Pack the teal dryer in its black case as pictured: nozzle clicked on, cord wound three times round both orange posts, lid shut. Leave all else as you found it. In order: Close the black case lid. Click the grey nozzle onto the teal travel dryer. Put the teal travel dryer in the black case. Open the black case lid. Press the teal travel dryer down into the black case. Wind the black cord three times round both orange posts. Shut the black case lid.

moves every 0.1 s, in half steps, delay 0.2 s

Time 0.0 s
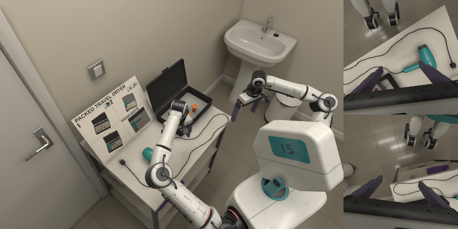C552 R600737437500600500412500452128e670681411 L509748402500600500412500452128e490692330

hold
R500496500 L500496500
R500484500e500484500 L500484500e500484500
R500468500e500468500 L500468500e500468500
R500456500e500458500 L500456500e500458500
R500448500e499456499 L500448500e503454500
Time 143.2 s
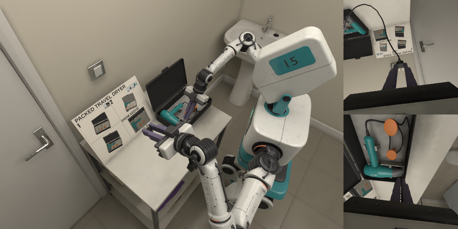C552 R519753437469589468571500430003e596669507 L475668362433545559434500425023e547692279

R450518434503506497500e437506433 L453500462501494501500
R448516438501508499500e444506431 L453500462500494503500
R450516445501510499500 L453502462500494503500
R448514454503512500500 L453502462503494503500
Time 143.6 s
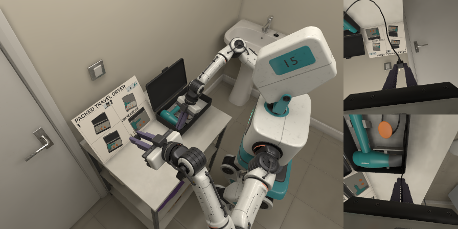C552 R508757423469591471567499426003e582670492 L464668353430544557437500423023e548693278

R446512461503516500500 L455500463503494503500
R446508482500520500500 L455502460501494501500
R446504505500526500500 L455502463501494501500
R451498528500532503500 L461500469501494501500
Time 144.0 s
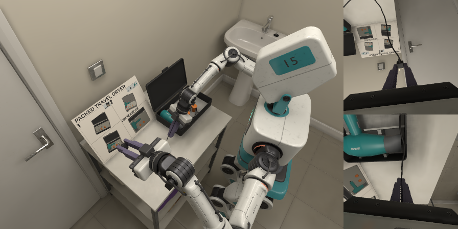C552 R497759417467592477557500418003e574674479 L454669345428542555440500420023e547693278

R458490542500536503500e501484484 L469500474500494503500
R468486549499536504500 L485498489
R476486549499536504500 L500498506500500500500
R483486550500536506500 L515496522
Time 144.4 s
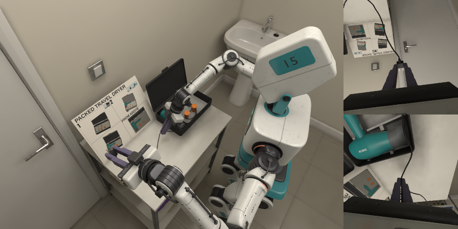C552 R489757424461591485537500407003e573672476 L449669341426541553442500418023e546693279

R488486551500536506500 L524494533500504500500
R500490550500536503500 L528494537499504499500
R514496546500536500500 L528496540500506497500
R523500543500538497500 L530496541500506497500
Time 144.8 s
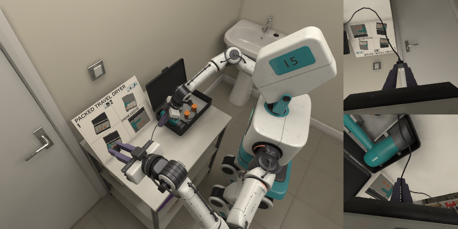C552 R487755436455589497506500400003e576667476 L454668348427542554440500420023e546693280

R528500543498538496500e510484507 L531494540499506499500
R531502543498536496500e509490514 L531494540499504499500
R531502543500536497500e508498518 L530494541499504499500
R533502544501538496500 L530494541499504499500
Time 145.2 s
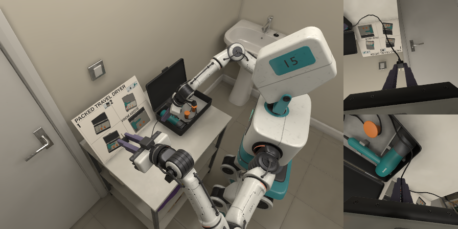C552 R492755445458590507482499402003e578663477 L460667356429543556438500422023e544692281

R535504541500538494500 L528496540499506499500
R541506541498536496500e512496519 L528494540499506499500
R545510542498536496500e514500526 L530494541500504497500e488490510
R549512541498536496500 L528494540500504497500
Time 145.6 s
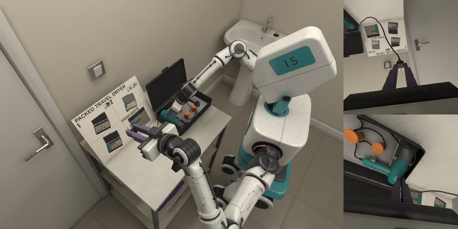C552 R500755454464591518455500411004e580662481 L466666365432544558435500424023e541691284

R547510538498534496500e513496521 L525494535499504499500
R538508530500526497500e511504524 L519496523500504500500
R526508519500518497500e506508520 L513498518
R513504509500510500500 L506500508
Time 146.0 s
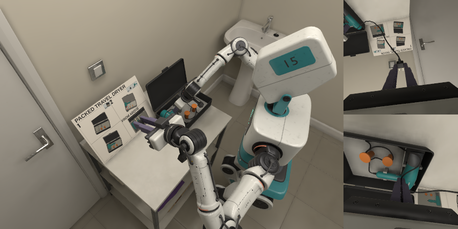C552 R510758463472592525434500425004e583662486 L472664373434545560433500426023e538690286

hold
L500500500
hold
R500500500499500499500
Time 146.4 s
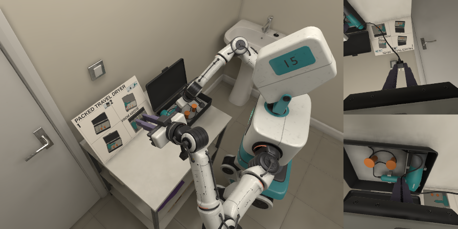C552 R511758463472592526432500427004e583662487 L472664373434545560433500426023e538689286

hold
hold
hold
hold
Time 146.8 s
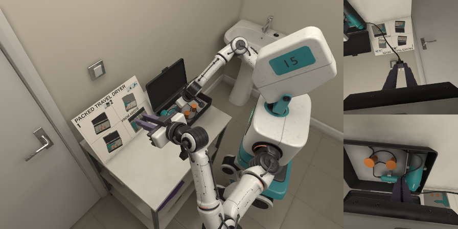C552 R511758463473593526432500427004e583662487 L472664373434545560433500426023e538689286

hold
R501508501500498500500 L503498506499500499500
R503520503500496500500 L509498511497502500500
R506536505499492499500 L513498518
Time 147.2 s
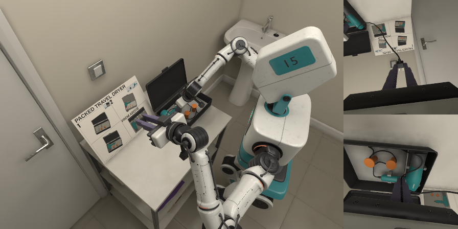C552 R512759463473593525432500426004e583662487 L473664374434546560433500426023e537689287

R509546505497490497500 L515496519500502500500
R509546505494492495500 L516496524499504499500
R510540504491492489500 L519496526499504499500
R510530501485494481500 L524494530499504499500
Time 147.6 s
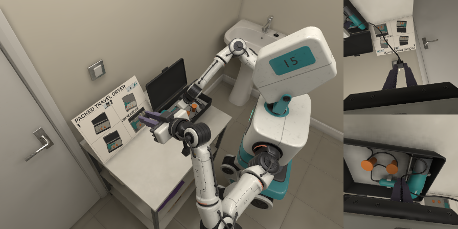C552 R513768464473594522437500423003e583667490 L476664378435546561431500427023e536688289

R510522501484498476500 L527494533499504499500
R513514507488500472500 L528494540499506499500
R519508512492502471500e486524492 L530494541500506497500
R528504523503502473500 L533492544498506496500
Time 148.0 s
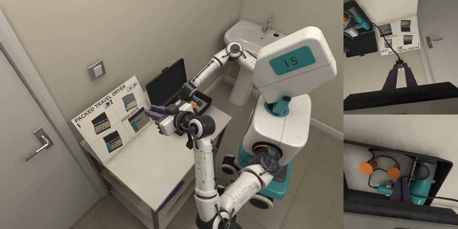C552 R516773465493599510439504421003e581675494 L482662386438548563428500430023e532686293

R532502533515502475500 L534492546497506497500
R535500541521502478500 L533494544499506499500
R535498544521500481500 L532494541499506499500
R536498550517500488500e503508511 L528494537499506499500
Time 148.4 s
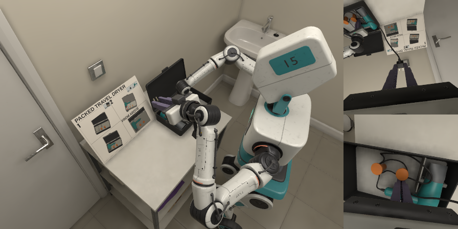C552 R523773473511597520440522423003e578677490 L489661396442549565426500433023e528682300

R531498543511500494500e512504522 L522494532499504499500
R524498530507500496500 L518494525
R515498519 L513496518499502499500e498486511
R507498510 L507500510
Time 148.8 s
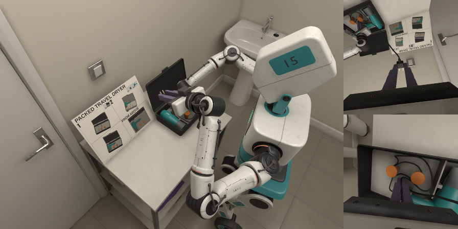C552 R529773480515595527441530425003e580678493 L494660402444551565424500435023e525679305

hold
hold
hold
hold
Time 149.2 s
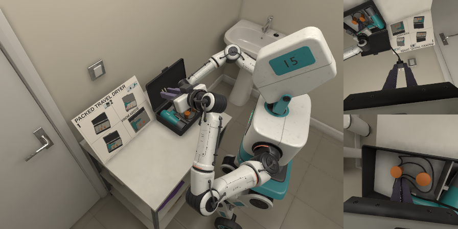C552 R530773481515595527441531425003e581677494 L495660403445551566424500435023e525678306

hold
hold
hold
hold
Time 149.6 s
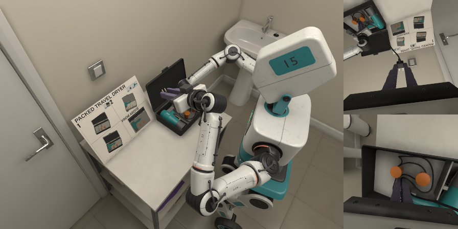C552 R530773481515595527441531425003e581677494 L495660403445551566424500435023e525678306

hold
hold
hold
hold
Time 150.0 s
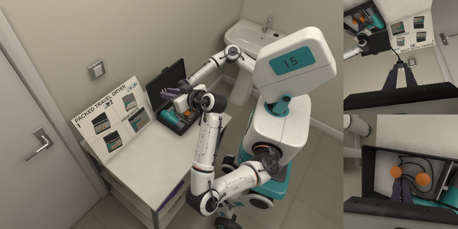C552 R530773481515595527441531425003e581677494 L495660403445551566424500435023e525678306

R503496506497502500500 L504502507
R509492514497502503500 L510506515500502500500
R518488525496498507500 L513508521
R527490533495496509500 L513510521
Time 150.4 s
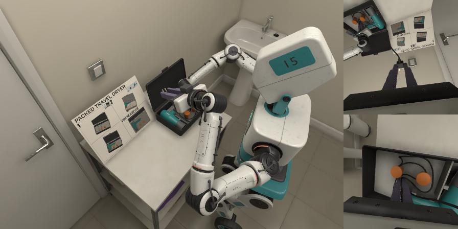C552 R531772483514596526441529425003e582677496 L496660405445551566423500436023e525678307

R534496540495496514500e560496565 L513510521500502500500
R535502544495494520500e576504574 L513510521
R532506541492490526500 L513508521500502500500
R532508536491488527500e598514570 L513508518
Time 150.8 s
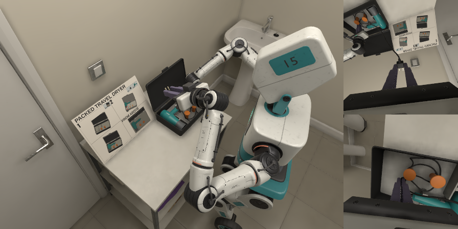C552 R538771492500598522441518421003e596675509 L499663410446551567423500437023e524677309

R529506530492484529500e605526566 L510506512
R522500523494480527500e601528553 L506504508
R512494514495476523500e580520534 L503502506500502500500
R502488504499470518500 L502502504
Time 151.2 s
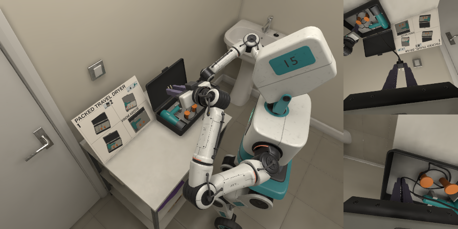C552 R544771498477596515450501413003e618679523 L501664413446551567422500437023e523677311

R497486500503468517500
R496484499505466515500
R496484499505466515500e549524513
R496484499505466515500e551530512
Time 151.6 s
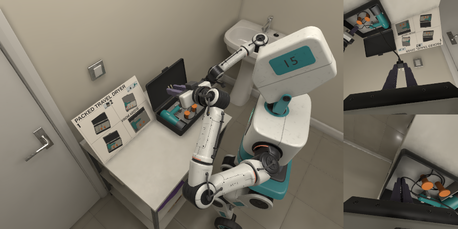C552 R543768498462592509474498403003e630682527 L501664413447551567422500438023e523677311

R497484497503466517500e553522508
R496484496502466516500
R496486496499466516500
R496486496498466514500
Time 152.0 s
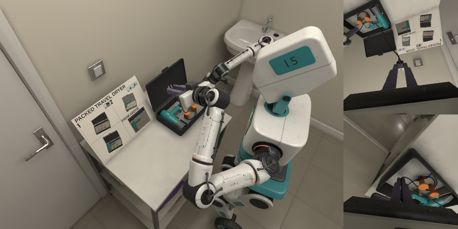C552 R542765497450586499500499400003e641687529 L501664413446551567422500438023e523677311

R496488496496466516500 L503500497
R496488493495464514500 L505500494
R497488494495464514500 L507500490
R498486493495464514500 L511500485
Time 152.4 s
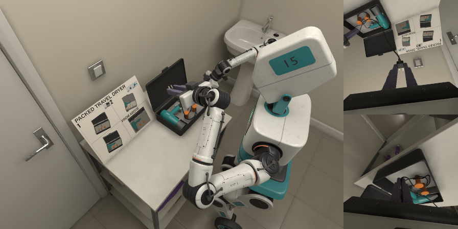C552 R541762496443581484523497403003e649690529 L501664412446551567422500438023e523677310

R498486493496466516500 L515502481
R497486494496466516500 L516502477
R498490496496464513500 L518502475
R501488496495462511500 L519502474
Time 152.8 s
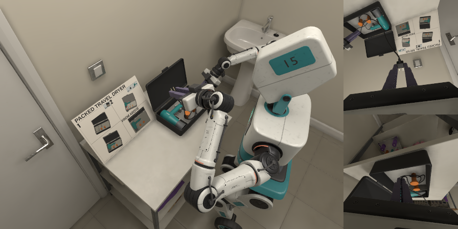C552 R541759495441574467547498412003e653693529 L504664408446551567422500438023e525678307

R501488496495462509500 L522502471
R500488497495464509500 L520502470
R501490499495464506500e462500503 L519502471
R503490500495462506500e456500503 L520502472
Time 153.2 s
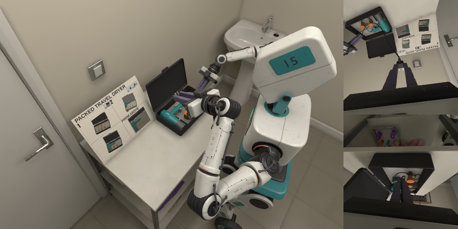C552 R541757494449567446572498431003e649695529 L509665401446551567422500438023e527679302

R503488500495462506500e449504502 L519502474
R504490501494462503500e446502499 L516502477
R503492503494464503500 L513502480
R503492503496466504500 L512500484
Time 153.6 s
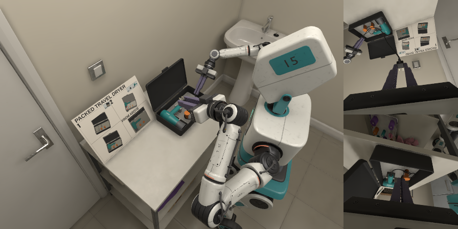C552 R542754495465563430589498454003e639696529 L513665396446551567422500438023e530680297

R504494501497472503500 L508500488
R501496501499482501500 L505500491
R501498501499492501500
hold
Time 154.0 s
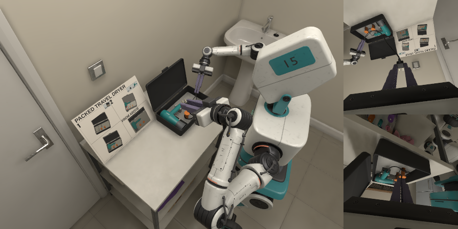C552 R542753495477560424595499470003e629697528 L514665394446551567422500438023e532681295

R500500500500500500500 L501500501
hold
R500502500
R502510504503498500500
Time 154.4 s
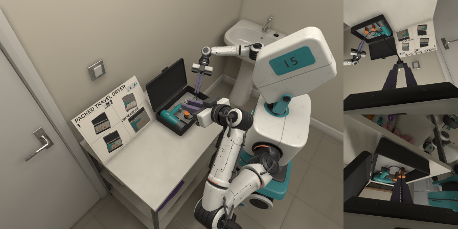C552 R542753495477560423596500471003e629697528 L515665393446551567422500438023e532681295

R502522507506498500500
R503536508511498497500
R507548507517498494500
R513548498524500492500
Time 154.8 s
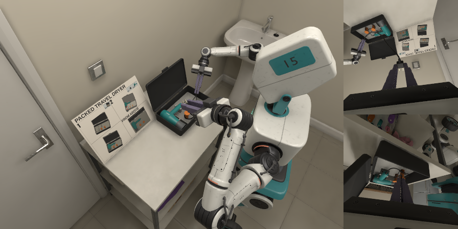C552 R543757496479564426596500473003e628698528 L515665394446551567422500438023e532681295

R518544487529504492500
R523534478531510491500
R527526474528516491500
R529518469521522492500
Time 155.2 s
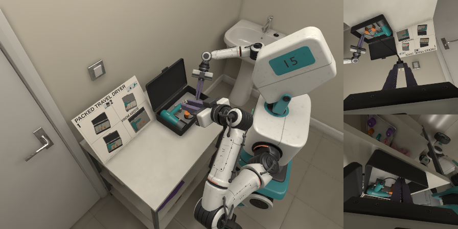C552 R546767493481578441595499469003e632696529 L515665394446551567422500438023e532681295

R530512465514528494500
R526506464510532495500
R520500467507532496500e533484500
R512496473504526496500
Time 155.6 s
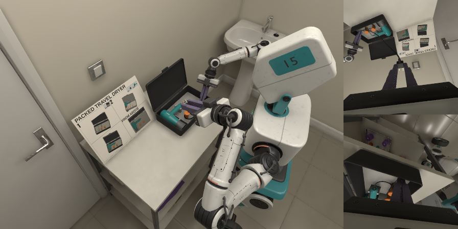C552 R552770486475586456587500451003e641693529 L515665394447551567422500438023e532681295

R506498481503518497500
R503500491500510497500
hold
hold
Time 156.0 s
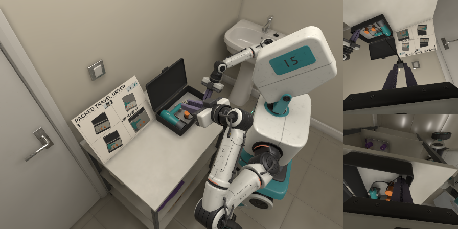C552 R554770482470588462579500438003e643691529 L515665393446551567422500438023e532681295

hold
R497498494 L493508493
R493498488 L483518486
R485496478500502503500 L471530478499498499500
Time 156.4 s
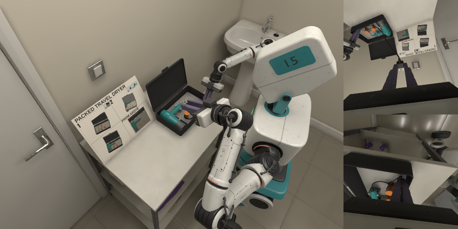C552 R554769482471588462579499438003e643691529 L514666393446551567422500438023e532681294

R481494471 L462538470
R476494467500502500500 L452548463499498499500
R475494465500502500500 L445558457499498499500
R471494467 L442562457499498499500
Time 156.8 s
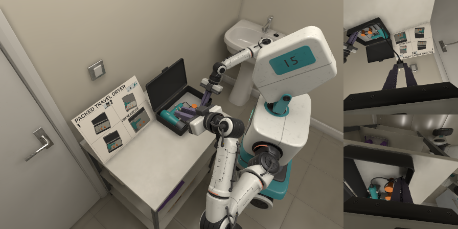C552 R550768476470587462578500437003e638690529 L506674387446552566422500437023e539689286

R471494467e456484492 L443560455499498499500
R472494468 L441560455499496499500
R472492471 L441562455499496499500
R475488474 L442560454
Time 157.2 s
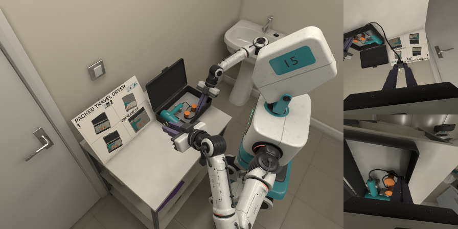C552 R543767468469587463578500437003e628687527 L491689376446554565424500435023e552694276

R477486478 L442560454499498499500
R484486485 L442560454
R488490492500500500512 L441560455499496499500
L442560457497496500500
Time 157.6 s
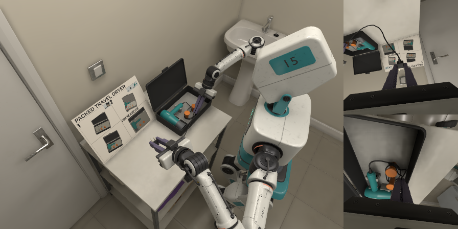C552 R539764464469587463578500437003e622685526 L480701368446555564424500435023e560695271

R499498499 L442560457497496500500
L441560455499498499500
R500498500 L443560455499498499500
R501490501 L449556461499496499500
